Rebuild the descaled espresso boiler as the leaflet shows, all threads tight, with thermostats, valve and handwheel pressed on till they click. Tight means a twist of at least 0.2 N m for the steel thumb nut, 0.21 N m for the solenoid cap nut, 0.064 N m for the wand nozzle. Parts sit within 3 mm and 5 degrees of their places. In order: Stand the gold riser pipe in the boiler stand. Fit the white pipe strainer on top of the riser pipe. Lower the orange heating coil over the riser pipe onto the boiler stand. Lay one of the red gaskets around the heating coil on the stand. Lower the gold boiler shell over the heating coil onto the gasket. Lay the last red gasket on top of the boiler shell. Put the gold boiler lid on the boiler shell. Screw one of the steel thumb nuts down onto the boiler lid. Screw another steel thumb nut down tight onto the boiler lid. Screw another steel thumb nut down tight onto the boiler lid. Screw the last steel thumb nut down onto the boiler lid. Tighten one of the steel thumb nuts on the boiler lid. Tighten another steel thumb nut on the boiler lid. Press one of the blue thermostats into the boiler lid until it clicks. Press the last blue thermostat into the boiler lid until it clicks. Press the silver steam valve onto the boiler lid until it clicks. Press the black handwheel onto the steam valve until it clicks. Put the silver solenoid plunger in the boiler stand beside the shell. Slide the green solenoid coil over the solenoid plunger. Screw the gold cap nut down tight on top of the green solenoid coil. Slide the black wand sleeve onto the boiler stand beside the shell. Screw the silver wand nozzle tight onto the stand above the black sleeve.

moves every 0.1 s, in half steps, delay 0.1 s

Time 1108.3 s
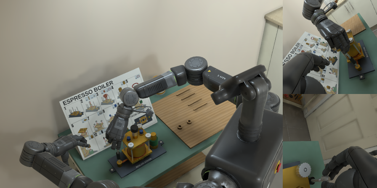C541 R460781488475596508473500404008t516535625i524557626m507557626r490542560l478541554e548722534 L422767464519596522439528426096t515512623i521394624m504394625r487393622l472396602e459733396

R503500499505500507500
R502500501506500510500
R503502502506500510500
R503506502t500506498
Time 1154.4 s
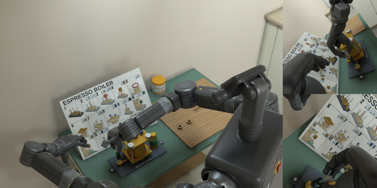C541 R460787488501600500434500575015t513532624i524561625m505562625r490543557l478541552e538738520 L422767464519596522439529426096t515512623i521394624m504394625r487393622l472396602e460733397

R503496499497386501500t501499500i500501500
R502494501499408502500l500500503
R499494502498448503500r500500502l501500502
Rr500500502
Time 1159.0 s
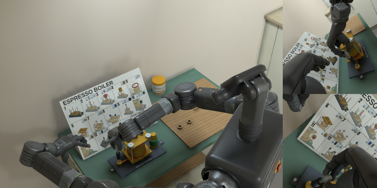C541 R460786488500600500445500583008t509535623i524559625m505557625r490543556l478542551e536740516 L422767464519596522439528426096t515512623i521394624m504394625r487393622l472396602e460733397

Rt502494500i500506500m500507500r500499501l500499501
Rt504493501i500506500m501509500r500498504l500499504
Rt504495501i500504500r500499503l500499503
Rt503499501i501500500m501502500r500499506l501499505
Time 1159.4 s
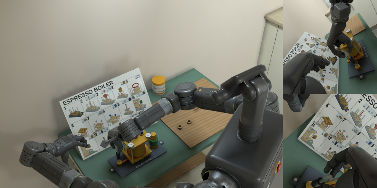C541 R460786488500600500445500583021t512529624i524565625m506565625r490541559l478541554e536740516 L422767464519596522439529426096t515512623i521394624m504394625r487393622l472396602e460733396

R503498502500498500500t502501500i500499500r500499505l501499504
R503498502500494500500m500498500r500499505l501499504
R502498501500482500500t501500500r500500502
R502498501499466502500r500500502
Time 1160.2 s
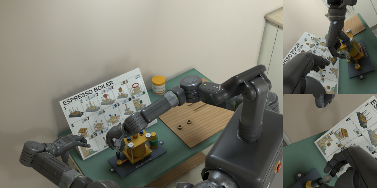C541 R460786488501600500411501545020t515529624i524564625m506564625r490540566l478539560e543739525 L422767464519596522439529426096t515512623i521394624m504394625r487393622l472396602e460733397

R502496501499402502500
R502496501497404501500e525476528
R502496501497410501500
R501496503499416502500
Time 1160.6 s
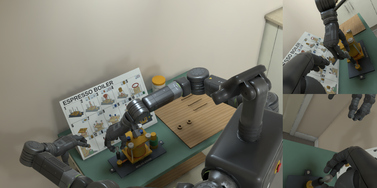C541 R460786488501600500402501478020t515529624i524564625m506564625r490540566l478539560e551735534 L422767464519596522439528426096t515512623i521394624m504394625r487393622l472396602e459733396

R500498500499420502500
R500496500499418502500
R500496500499424502500
R501496498499452502500
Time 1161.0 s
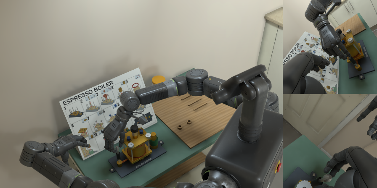C541 R459786489500600500430500428020t515529624i524564625m506564625r490540566l478539560e549736532 L422767464519596522439528426096t515512623i521394624m504394625r487393622l472396602e460733396

R503498499500482500500
R504498500500496500500
hold
hold
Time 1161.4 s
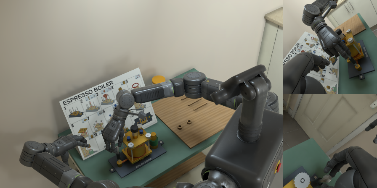C541 R459786488500600500441500419020t515529624i524564625m506564625r490540566l478539560e546737529 L422767464519596522439528426096t515512623i521394624m504394625r487393622l472396602e460733396

R502500501t500504500i500495500m500495500
R503500502
R503500502500502500500t500504500i500495500m500495500
R503498502500504500500t500504500i500495500m500495500
R504498500500506500500t500504500i500499500m500495500
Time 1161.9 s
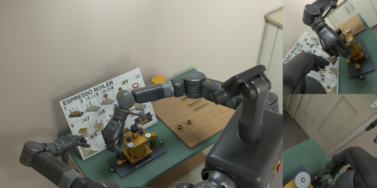C541 R459786489500600499441500419012t515533624i524560626m506559625r490540566l478539560e546737529 L422767464519596522439528426096t515512623i521394624m504394625r487393622l472396602e460733396

R504498500502510501500t501500500i500498500m500499500
R503498502500526500500t502509497i499495498m500496497r500500499l501500499e511490513
R504498500500546500500t502517493i498490496m500492495r500500497l501500497
R504498500500560500500t503522491i498488495m499490494
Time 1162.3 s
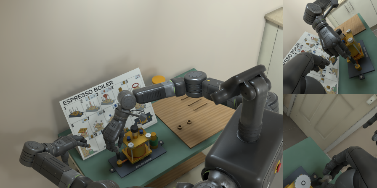C541 R459786489500600500433500425010t515534624i524559626m506558626r490540566l479539560e548736531 L422767464519596522439529426096t515512623i521394624m504394625r487393622l472396602e460733396

R503498499500562500500t503516494i498490496m499493497r500500497l501500497
R503496499500548500500t504516494m499492496r500500497l501500497
R503496499500524500500t504516494i497490496
Rr500500497l500500498
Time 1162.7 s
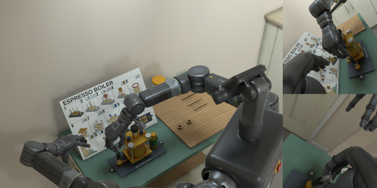C541 R460787489500600500410500457006t513537623i524557625m505557624r490540562l479539556e551733534 L423767464519596522439528426096t515512623i521394624m504394625r487393622l472396602e460733396

R502496501t506518493m500491496r500501497l500500498
Rl500501498
R502496501500508500500t507518493i498490496r500501498l500501498
R503498499500538500500r500501498e503528495
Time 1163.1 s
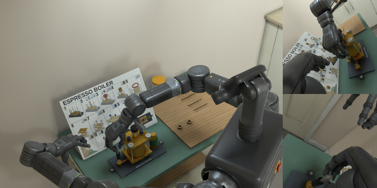C541 R460787488500600500409500459006t512537623i524557625m505557624r490541559l479539553e551733534 L422767464519596522439528426096t515512623i521394624m504394625r487393622l472396602e460733396

R503498499500568500500e501562482
R502496501499564502500r500501499l500501499e498562478
R502496501501534503500
R501496503502512501500t511518493m500489495r499501499
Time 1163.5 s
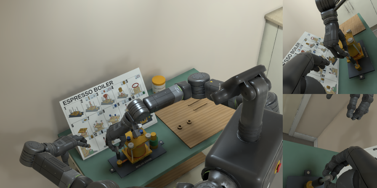C541 R460787488500600499400500492005t510537623i524556624m505558625r490542557l479540552e552742532 L422767464519596522439528426096t515512623i521394624m504394625r487393622l472396602e459733396

hold
hold
R502496504500516500500t513518493r500501499l500501500
R502496504500528500500
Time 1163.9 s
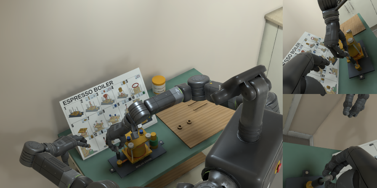C541 R460787488500600500400500498004t510538623i524555624m505557625r490542556l478541551e551743531 L422767464519596522439529426096t515512623i521394624m504394625r487393622l472396602e459733396

R502496501500522500500t507517494i497492497m500491496
R503496499500510500500
Rt506518493i497488496m500497499
hold
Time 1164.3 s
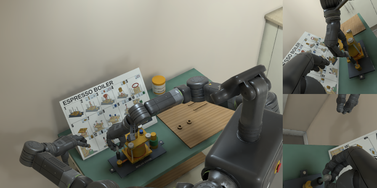C541 R460787489500600500401500512003t510538622i524558625m505553623r490543556l478542551e550744530 L422767464519596522439528426096t515512623i521394624m504394625r487393622l472396602e459733396

hold
Rt507513495i497490496m500498498
R503496499500498500500t505508498i498493498m500499500
R503496499500494500500t502503499i499498499
R503496499500490500500t500499500i501500500m500500501
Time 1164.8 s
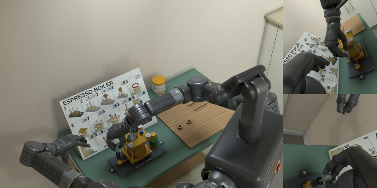C541 R460786489500600500401500511004t510538623i524558626m505555624r490543556l478542551e550743530 L422767464519596522439528426096t515512623i521394624m504394625r487393622l472396602e459733396

R503498499500492500500i500501500m500501500
Rt500499500i500502500m500502500
Rt500498500i500502500m500503500
Rt501494500i500505499m500508500r500499501l500499501
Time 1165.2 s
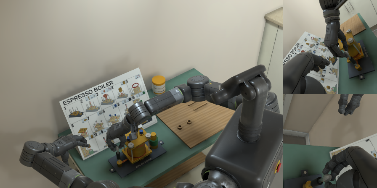C541 R460786489500600500400500506007t509536623i525561626m505556624r490543556l478542551e551743531 L422767464519596522439528426096t515512623i521394624m504394625r487393622l472396602e459733396

Rt503493501i499505500m501510500r500499502l500500503
Rt504495501i499503500r500498506l500499504
R502498501t504497501m501503501r500499504l501498506
R502488501t503494501i500505500m500505501r500497504
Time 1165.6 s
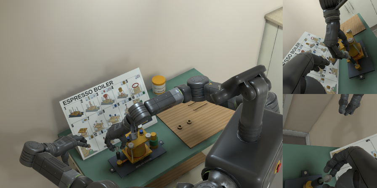C541 R460786488500600500400500506021t513530624i524565625m506566624r490541560l478541554e551743531 L422767464519596522439528426096t515512623i521394624m504394625r487393622l472396602e460733396

R503470499t502489501i500511500m500510501r500498503l501500502
R503440499t501489500i500511500m500510500r500499503l500500502
R502412501m500507500
R510400510r500500502
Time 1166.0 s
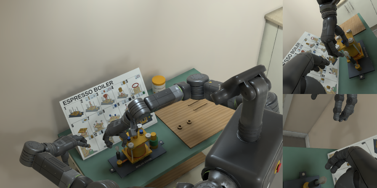C541 R460778488500600500400500506042t515519624i524576626m506575625r490539564l478540558e550741531 L422767464519596522439528426096t515512623i521394624m504394625r487393622l472396602e459733396

R527404522r500501502l501499501
R550430542e537462537
R570464563
R584494575500502500500
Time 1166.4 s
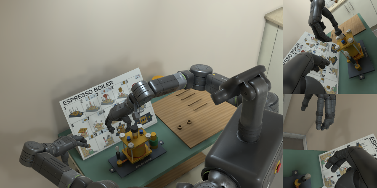C541 R466762494500600500400500506045t515517624i524577625m506577625r490540566l479539560e553732536 L422767464519596522439529426096t515512623i521394624m504394625r487393622l472396602e460733396

R590504581
R591502579
R589500578499502497500
R587502577e609490530
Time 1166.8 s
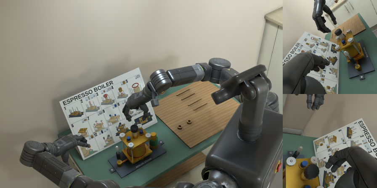C541 R484762511499600500400499507045t515517624i524577625m506577625r490540566l479539560e573733547 L423767464519596522439528426096t515512623i521394624m504394625r487393622l472396602e460733396

R587502577e613488523
R587502577500502500500e616484515
R587502577
R587502577
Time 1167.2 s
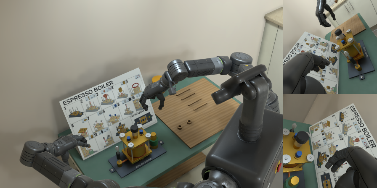C541 R502763527500600500400500509045t515517624i524577625m506577625r490540566l479539560e597730551 L423767464519596522439528426096t515512623i521394624m504394625r487393622l472396602e460733397

R585502576
R582506574
R578514570500502500500
R560524552
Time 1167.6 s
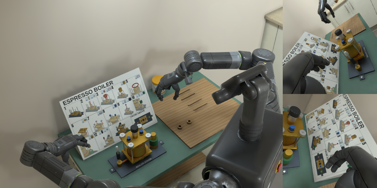C541 R520765543500600500400500509045t515517624i524577625m506577625r490540566l479539560e619726550 L423767464518596522439528426096t515512623i521394624m504394625r487393622l472396602e460733397

R533530528
R510528506501500498500
hold
hold
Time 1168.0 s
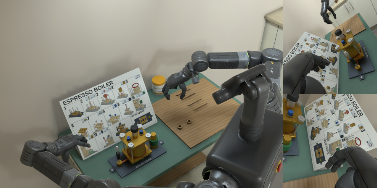C541 R526770549500600500400500510045t515517624i524577625m506577625r490540566l479539560e628724547 L423767464518596521439528426096t515512623i521394624m504394625r487393622l472396602e460733397

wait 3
R501498498
R499498497
hold
hold
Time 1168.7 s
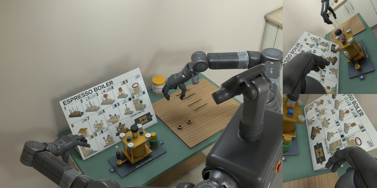C541 R526770549500600500400500510045t515517624i524577625m506577625r490540566l479539560e628724547 L423767464518596521439528426096t515512623i521394624m504394625r487393622l472396602e460733397

hold
hold
hold
hold
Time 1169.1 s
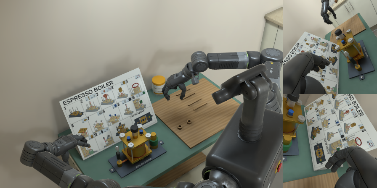C541 R526770549500600500400500510045t515517624i524577625m506577625r490540566l479539560e628724547 L423767464518596521439528426096t515512623i521394624m504394625r487393622l472396602e460733397

hold
hold
hold
hold
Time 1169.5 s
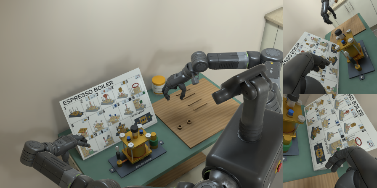C541 R526770548500600500400500510045t515517624i524577625m506577625r490540566l479539560e628724547 L423767464518596521439528426096t515512623i521394624m504394625r487393622l472396602e460733397

done
